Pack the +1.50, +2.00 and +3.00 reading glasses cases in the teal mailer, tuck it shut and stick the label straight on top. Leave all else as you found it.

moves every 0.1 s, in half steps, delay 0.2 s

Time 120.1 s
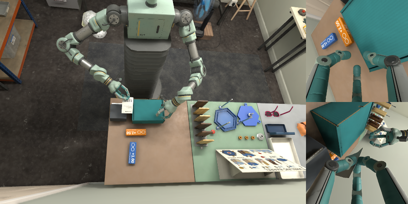C566 R504783377579536450526407473000t500492646i505504646m494503646e402751444 L556787351450582471496531595031t500524647i520488647m480488646e622757426

R644504483522498501500
R622504486518498501500
R594502489514498502500
R558502494 L500502504
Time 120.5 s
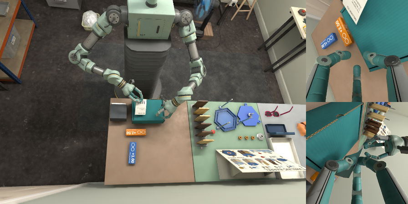C566 R524783375579541455526411463000t500492646i505504646m494503646e416761434 L556787350450582471496531595031t500524647i520488647m480488646e622757426

hold
R510502502
hold
hold
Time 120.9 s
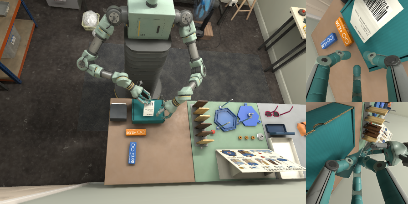C566 R536783373579545458527413458000t500492646i505504646m494503646e426765428 L556787351450582471496531595031t500524647i520488647m480488646e622757426

hold
R500516504504502496500 L478510503
R498530506506504492500 L454520502
R498544508510506488500 L430530502e444522488
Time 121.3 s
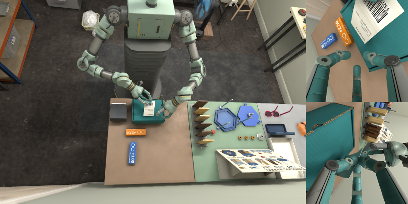C566 R537783373579545458527413458000t500492646i505504646m494503646e427765428 L556787351450582471496531595031t500524647i520488647m480488646e622757426

R496548508510508488500 L420534503
R496548508510508486500 L424540502
R496546508508508488500 L436542502
R498534508 L456546501
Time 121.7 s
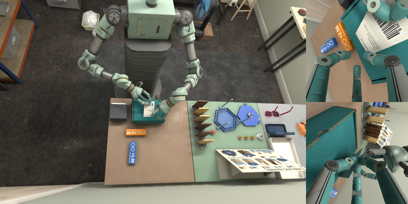C566 R536790374581542458520414453000t500492646i505504646m494503646e427768432 L545792351450582472496531595031t500524647i520488647m480488646e613761424

L476544501
R500508504 L490538502
L500530502
L502520502
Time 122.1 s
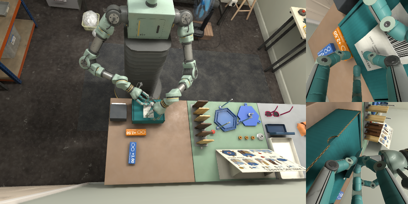C566 R536794374581539457515414451000t500492646i505504646m494503646e427771436 L539798351450582472496531595031t500524647i520488647m480488646e608764425

L502514502
Lt500502501
Lt500503502
Lm499500501
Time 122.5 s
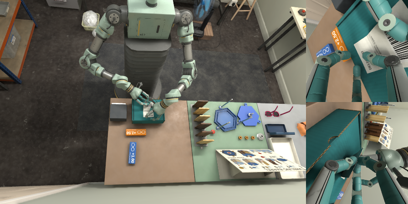C566 R536794375581539457515414451000t500492646i505504646m494503646e427771436 L539799351449581471496531595030t500522645i520488647m480488646e608764425

Lt500504502
Rt500506497i492495495m508496496 Lm498500501
Rt500502499i497498499m503499499 Lt500505502
Rt500499500i501500500m499500500
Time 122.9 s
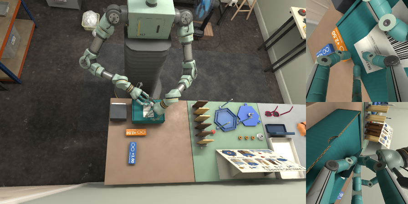C566 R536794375581539457515414451000t500492646i505504646m494503646e427771435 L539799351449581472496530595029t500522646i520488647m480488646e608764425

Rt500498500i502501500m498501500 Lt500506503
Rt500497500i503502500m497502500
Rt500496500i504502500m496503500
Rt500492500i508504500m494504500 Lt500507502m498499500
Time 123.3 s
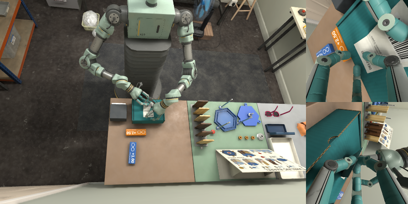C566 R536794375581539457515414451003t500489647i507505647m492504646e427771435 L539799351449581472496530595030t500522646i520488647m480488647e608764425

Rt500491500 Lt500507502
Rt500492499m496503500 Lm498499500
Lt500507503m498499501
Lt500507503
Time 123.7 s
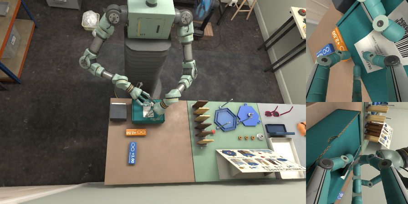C566 R536794375581539457515414451019t500479647i514509647m486508646e427771435 L539799351449581472496530595031t500523646i520488647m479488646e608764425

Rt500501500
R498502504t500502500 Lt500508503
Rt500503500
R498500506t500503500
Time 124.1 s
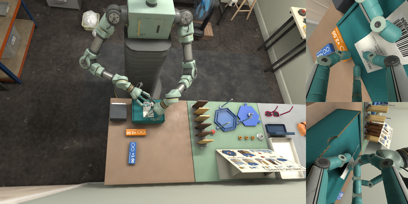C566 R536794375581539457515414451022t500478647i515509647m485509646e427771435 L539799351449581472496531595031t500523646i520488647m479488647e608764425

R497498520t500503500
R495496536 Lt500508503
R494496552t500503499
R492494558 Lt500508502m499500500
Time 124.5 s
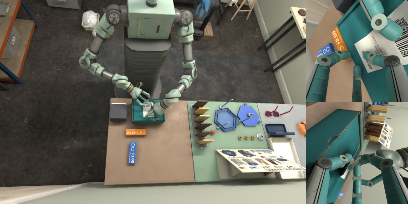C566 R536794375581539456515414451021t500479647i515509647m485509646e427771436 L539799350449581472496530595031t500523646i520488647m479488647e608764425

R494496546t500503499
Rt500502499
Lt500508503
Lm500501500
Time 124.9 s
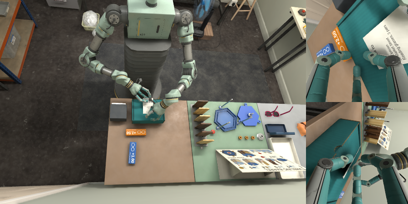C566 R534793383581539457515414451019t500482646i515509647m485509646e425773442 L539799350449581471496531595032t500524646i520488647m479487647e608764425

hold
hold
R484492503500498504500t500490500i508504500m492504501 L500496510
R464480503498498508500t500479500i515508500m485509501 L501478520
R436464502496496514500t500471499i518510500m481511500 L495464542
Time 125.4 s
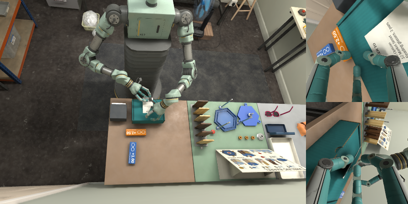C566 R534793383581539457515414451019t500483646i515509647m485509646e425773443 L539799350449581471495531595032t500524647i520488647m479488647e608764425

R416452505495494518500t500474498i514508500m486508500 L490458562
R400442505493494522500t500482498 L487472580t500496498
R394438507491494524500 L485494587t500493498
R396440505491494524500t500498500 L488518576e513530540
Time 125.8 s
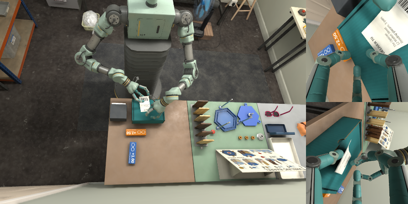C566 R527789383579543457521415452061t500456645i531518647m469518647e418767441 L539795355450582471496531595037t500531649i520488647m479488647e610764426

R406444503493494522500t500503501 L490532560t500496499
R424456502495494518500t500506502 L495540538498500500500
R444466504496496514500t500507502 L499538520
R466480503t500507501 L500530508
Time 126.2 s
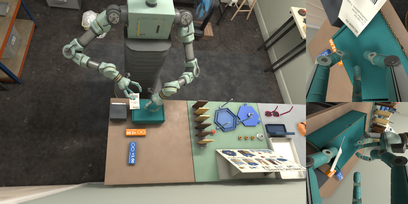C566 R511780384575551458533416456071t500448645i534520647m466520647e404751440 L537796366450582471496531595032t500525647i520488647m479488647e613768432

Rt500506501 L502522502504500502500
Rt500505500 L504514500510500504500
Rt500504500 L504514498514500508500
Rt500503500 L504512498512500506500t500502501
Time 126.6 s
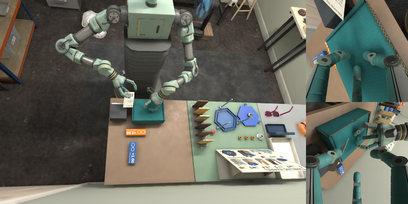C566 R503775385572555458539418458065t500457647i534520647m466520647e398742440 L536800369449581471495531595031t500522646i520488647m479488646e613770435

Lt500503501
hold
Lt500503501m497501502
Lt500503501m496501502
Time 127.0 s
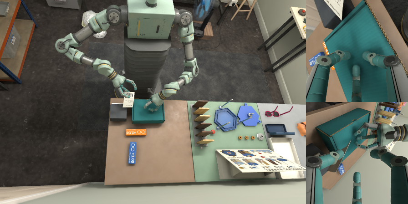C566 R503775384572555458539418458063t500461647i534520647m466520647e398742440 L536800369447581476495525597029t500522646i520488647m481488645e613770434

hold
Lt500504501m495500502
Rt500499500 L502508502t500508501i504498500m491498502
L502494504496500496500t500518501i511494500m481493502
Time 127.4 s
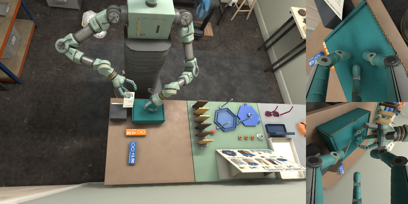C566 R503775384572555458539418458063t500461647i534520647m466520647e398742440 L536800368447581476494525597029t500523646i520488647m482488646e613769434

L506474506490500494500t500524500i514492500m475489501
Rt500499500 L522452513488500492500t500524500m473488501
L543436519t500512499i506496500m478490499
L561422524t500498500m496497500
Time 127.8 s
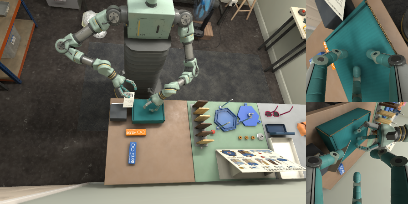C566 R503775384572555458539418458063t500460647i534520647m466520647e398742440 L536798369448582474495528596059t500541647i531483647m468482647e615769434

L573420526t500492500m507502500
L575418528m510504501e574448502
L573422526t500496500m508503500
L563432524
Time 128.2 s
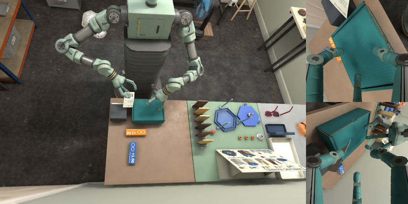C566 R503775384572555458539418458064t500460647i534520647m466520647e398742440 L545787372450582471495531595070t500543646i534480647m459478647e625762434

L551446518
Rt500499500 L532466513
hold
hold
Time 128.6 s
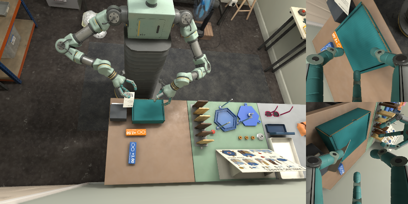C566 R503775384572555458539418458064t500460647i534520647m466520647e398742441 L555776375450581471495531595064t500540646i534480647m465480647e634756435

hold
hold
R508500500500500498500i496498500m504498500 L502508488t500496500i496502500m504502500
R516498495i495497500m504497500 L501516476t500489500i490506500m510506500
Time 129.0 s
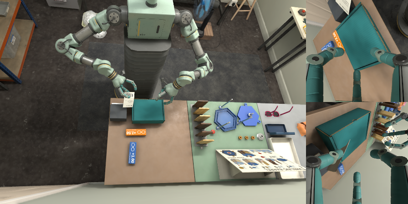C566 R503775384572555458539418458064t500459647i534520647m466520647e398742441 L556775375450582471495531595064t500540646i534480647m465480647e635755435

R526498489500502494500m504497500 L501522462t500489500i490506500m510506500
R532496485502502494500i495497500m505497500 L501524456t500489500i490506500m511506500
R539498481502502492500i495497500m505497500 L502524454t500498500i497502499m503502499
R543498481504502492500i495497500m505498500 L500524454t500495498i492505497m507504497
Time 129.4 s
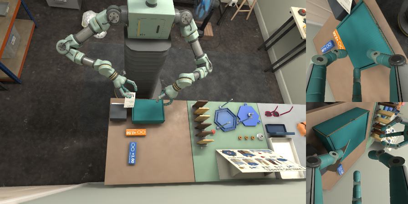C566 R505775383573554458537417458058t500459647i530518647m470517647e399743439 L556777371450582472495530595045t500530646i526485647m473484647e633755434

R547500478504502490500i495497500m505498500 L503524456t500500501i499501500m501501500e469510483
R549504478504502490500i495497500m505497500 L501524456t500496499i495503499m505503499
R551508476504504488500i495497500m504497500 L501524456t500495499i494504498m507504498
R551512476504504488500i495497500m504497500 L501524456t500499500i500500501m499500500
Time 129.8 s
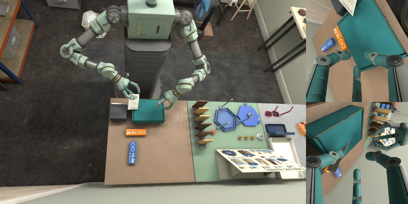C566 R513774379575551458532416456048t500459647i524514647m476514647e405749435 L556781363449582472496530595034t500526646i521488646m479488646e628757431

R551514476504504488500i495497500m505497500 L501524456t500498500i498501500m502501500
R551516476502504490500i495497500 L501524456t500501501i504497502m497498502
R551518476502502490500i495497500m505497500 L501522458t500499500i498501499m502501500
R551518476502502490500i495497500m505497500 L501520462t500501501i503498501m498499501
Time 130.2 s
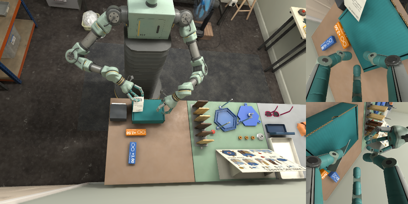C566 R521776375578547458526415454040t500459647i518511647m481511647e412755432 L556784356449582472496530595028t500523646i518490646m481489645e624758428

R549520476504502490500i495497500m505497500 L501514474
R547518478504504490500i495497500m505497500
R543516481504504490500i495497500m505497500
R539514483i495497500m505497500
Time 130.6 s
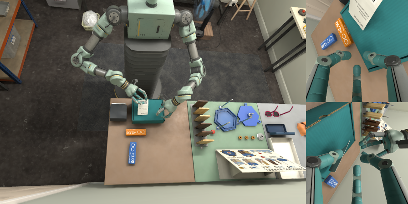C566 R527778372579544458522415452033t500459647i513508647m486508647e418759430 L556787351450582472496530595031t500524647i520488646m480489646e621758426

R534514485502502492500i495497499m505497499
R528512487i495497499m505497499
R524510489502502494500i495497500m505497500
R518508493m504498500
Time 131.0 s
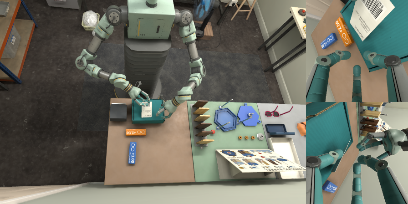C566 R533780368581541457517415451024t500459647i508505647m491505647e424763428 L556787351450582471495531595032t500524647i521488647m480488646e621758426

Rt500502500i498499499m502499499
Rt500505499i494497495m506497495
R502502500t500509498i490495492m510495493
Rt500508498i489495493m511495493
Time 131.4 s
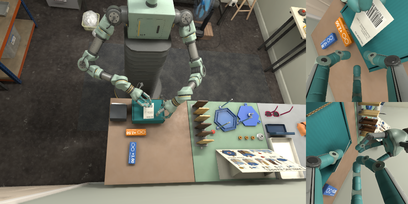C566 R536781367581540457515415450019t500461646i506502647m493503647e428765427 L556787351450582471495530595032t500524647i521488647m480488646e621758426

Rt500507499i489496494m511496494
Ri489496494
Rt500503500m511497495
Rt500503500i488497495
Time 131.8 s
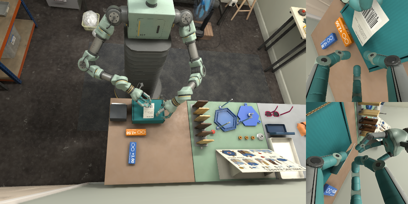C566 R536781367581540457515415450012t500470645i505499645m494499645e428765427 L556787351450582471495530595032t500524647i521488647m480488646e621758426

Rm511497495
Ri488497494m512497494
Rt500502500
hold
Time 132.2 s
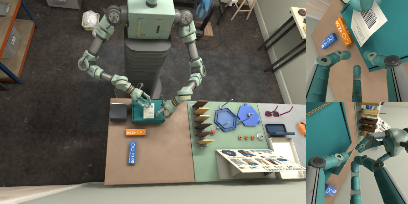C566 R536781367581540457515415450010t500472645i505497646m494498645e428765427 L556787351450582471495530595032t500524647i521488647m480488646e621758426

Ri488497494
Rt500502500
Rm512497494
Rt500501499
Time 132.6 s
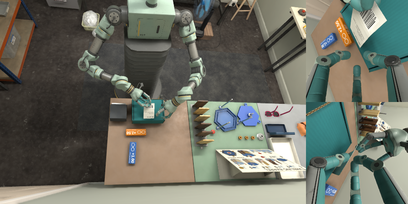C566 R536781367581540457515415450010t500474645i505496646m494497645e428765427 L556787351450582471495530595032t500524647i521488647m480488646e621758426

Rt500501499i489497493
Rm511498493
Rm511498494
Ri490498494
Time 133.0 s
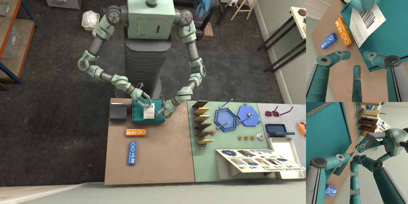C566 R536781367581540457515415450010t500475644i505495645m494496645e428765427 L556787351450582471495530595032t500524647i521488647m480488646e621758426

Ri490499494m510499494
Ri491499494
Rm509499494
Rm509499495
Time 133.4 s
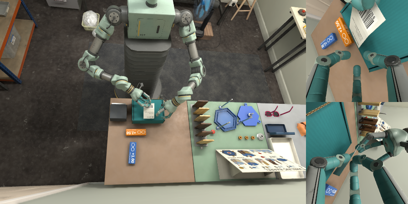C566 R536781367581540457515415450010t500476644i505495644m494495644e428765427 L556787351450582471495530595032t500524647i521488647m480488646e621758426

Ri491499495m508499495
Ri492499495
hold
hold
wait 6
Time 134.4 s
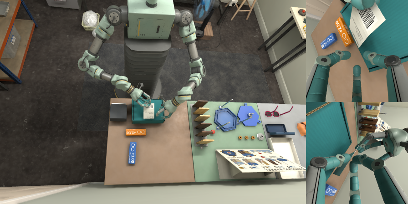C566 R536781367581540457515415450011t500476644i505494643m494495643e428765427 L556787351450582471495530595032t500524647i521488647m480488646e621758426

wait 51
R500514510
R501526518 L496502502
R501538526500500502500 L484508503
R501542528 L466514501
R501542528498500504500 L454520502
R499544528 L446524502
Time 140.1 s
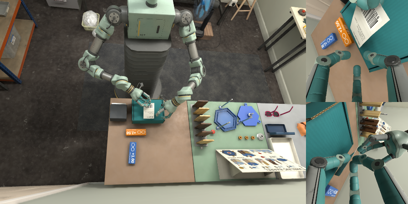C566 R536785369581540457515415450011t500476644i505494643m494495643e428768430 L555787351450581471495531595032t500524647i521488647m480488646e620758426

R499542526498500504500 L444526502
R501540526 L444526502
R501528520500500502500 L446524502
L450522502
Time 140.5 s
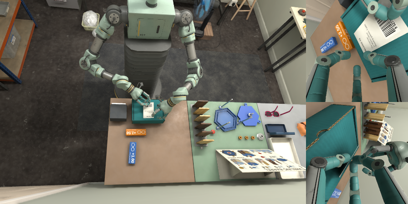C566 R536791373580541456517415451011t500476644i505494643m494495643e428771434 L547791351450582472495530595032t500524647i521488647m480488646e614761424

R500508506 L464516503
hold
hold
hold
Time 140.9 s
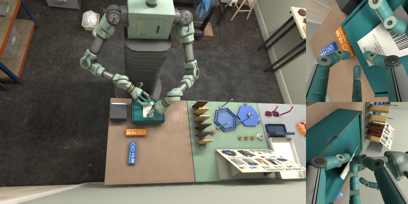C566 R536794375580542457517415450011t500476644i505494643m494495643e428772436 L540794351450582472496530595032t500524647i521488647m480488646e609762424

L500500502
hold
hold
hold
hold
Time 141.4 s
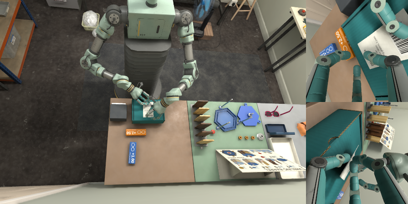C566 R536794375580542457517415450011t500476644i505494643m494495643e429772436 L539794351450582471495530595032t500524647i521488647m480488646e609762424

hold
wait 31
L502514502
L502524502e488512506
L500534502
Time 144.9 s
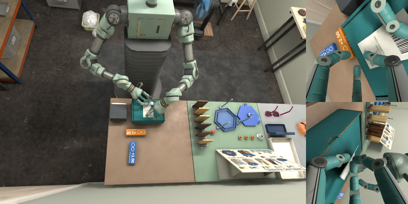C566 R536794375580542457517415450011t500476644i505494643m494495643e429772436 L539794351450582471496531595032t500524647i521488647m480488646e609762424

L500534502
L500528500
L500524502
hold
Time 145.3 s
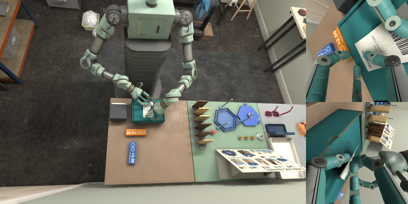C566 R536794375580542457517415450011t500476644i505494643m494495643e429772436 L539799351450582472496530595032t500524647i521488647m480488646e607765425

L502514502
hold
hold
Lt500503502
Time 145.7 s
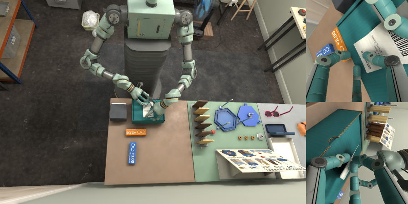C566 R536794375580542456517415451011t500475644i505494643m494495643e429772436 L539799351449581472495530595030t500522646i521488647m480488646e607765425

hold
Lm499500501
Lt500504502
R500502504i506507498m494508498
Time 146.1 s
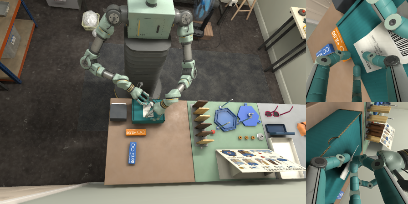C566 R536794375580542457517415450011t500475644i505494643m494495643e429772436 L539799351449581472495530595030t500522646i521488647m480488646e607765425

R498500508t500504499i503506495m498505495 Lt500505502
R497500516t500500503i518514504m483513504 Lm499500500
R497498520t500506503i514511506m486510506 Lt500506502
R497500524t500500501i502503502m499503502
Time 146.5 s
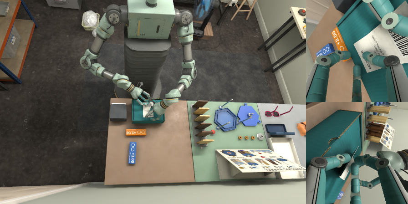C566 R536794375580542457517415450010t500477643i508499640m492500640e429772436 L539799351449581472495530595030t500522646i521488647m480488647e607765425

R497498524t500512493i480491488m520491488
R497500524t500522486i466482474m534483474 Lt500506502m498500500
R497500524t500522486i470484475m530485475 Lt500507502
R497500524t500513492i480491485m519492485 Lt500507503
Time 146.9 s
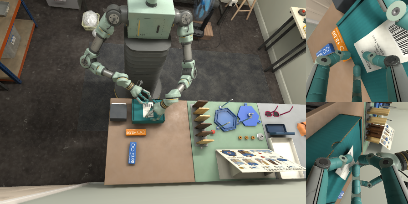C566 R536794379580542457517415450000t500487640i506499638m494499638e427773439 L539799350449581472495530595031t500523646i521488647m480488646e607765425

R497498524t500506497i487495492m513496493
R499500522t500501500i494499498m506499498 Lt500507503m499499501
R499500516t500497502i501503502m499503503
Rt500495504i516509508m484510508 Lm500500501
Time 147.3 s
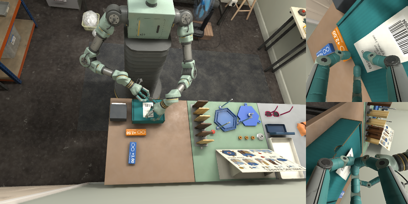C566 R535793383580542457517415450000t500487641i506498638m495498638e426773442 L539799350449581472495530595031t500523646i521488647m479488646e607765425

Rt500497504i515509508m485509508 Lt500508502
Ri511508506m489508506 Lt500508503
hold
Rt500499501i499502501m501502501
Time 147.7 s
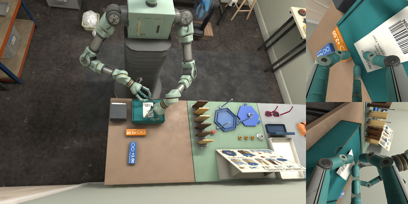C566 R535793384580542457517415450022t500483646i519507646m481507646e426774443 L539799350449581471495530595031t500523646i521488647m479488647e607765425

R494498500500500502500t500491500i505505500m495505500 L500508506
R478490501498498506500t500483500i512508500m488508500 L500490512t500508503
R456476501496498510500t500479500i517511500m483511500 L497474526m500500499
R430460502494496514500 L494462548t500508502
